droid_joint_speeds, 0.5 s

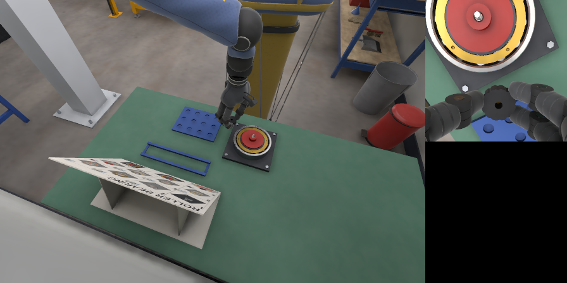R joints 87 37 -114 126 -70 -17 -140, 534 -153 112, 0 0 -100, 71 -70 0, 26, tips 0 -24 176, 15 23 177, -15 26 178. Torso joints 907. Base. Camera 1048 -172 707, -56 -6 -83, -11 99 0

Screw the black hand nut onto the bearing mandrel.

[0.01, -0.32, 0.07, -0.25, -0.02, 0.13, -0.59, 0.93, 0.000, 0.000, 0.000, 0.000, 0.000, 0.000, 0.000, 0.000, 0.000, 0.000, 0.000, 0.000, 0.000]
